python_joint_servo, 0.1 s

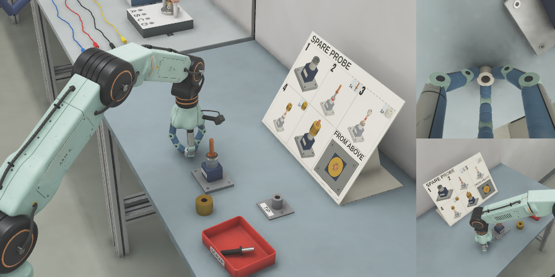R joints -47 44 67 -9 61 -160, 406 459 22, 0 1 -100, -86 -51 0, 19, tips 0 -18 146, 16 9 146, -14 8 146. Torso joints 179. Camera 201 -1008 1066, 14 81 -56, 98 -19 -2
arm.servo_j([-0.822, 0.772, 1.174, -0.150, 1.070, -2.786])
arm.gripper.move(0.019)
arm.move_thumb(0.000, -0.018, 0.146)
arm.move_index(0.016, 0.009, 0.146)
arm.move_middle(-0.014, 0.008, 0.146)
torso.move(0.179)

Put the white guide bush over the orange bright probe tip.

arm.servo_j([-0.826, 0.750, 1.161, -0.147, 1.105, -2.788])
arm.gripper.move(0.004)
arm.move_thumb(0.000, -0.006, 0.141)
arm.move_index(0.000, 0.000, 0.137)
arm.move_middle(0.002, -0.002, 0.137)
